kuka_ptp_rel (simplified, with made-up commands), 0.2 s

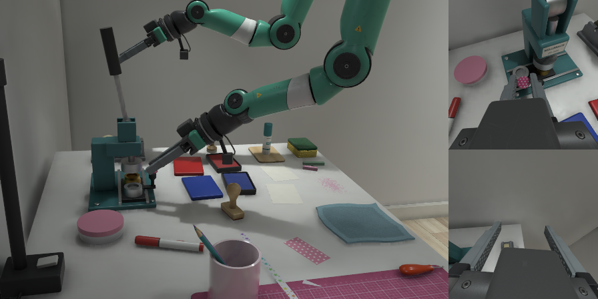R joints 0 12 97 0 -51 0, 535 -200 282, 84 0 -54, 0 -100 0, 80. L joints -21 0 69 -36 -22 44, 419 101 91, 79 -5 -62, -7 -100 0, 24. Torso joints 573. Base. Camera 318 1036 491, -6 -93 -35, -100 4 5

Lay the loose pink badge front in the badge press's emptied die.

L: PTP_REL {A1 0.75, A2 3.05, A3 -3.93, A4 -2.04, A5 0.42, A6 2.44}
L: GRIP(19.8)
